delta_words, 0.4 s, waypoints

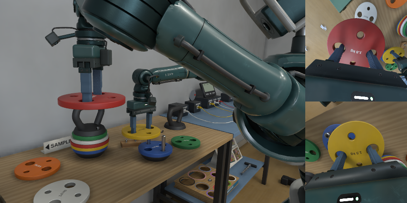R -37 285 841, 0 100 1, -75 0 -66, 64. L -142 100 533, 0 100 1, 5 -1 100, 68. Base. Camera 412, 1 20 98, 100 -3 0

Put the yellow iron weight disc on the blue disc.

R right 56 up 6 away 30 tipaway 0 close 10 L right 2 up 7 near 1 tipaway 0 close 10 B500500500
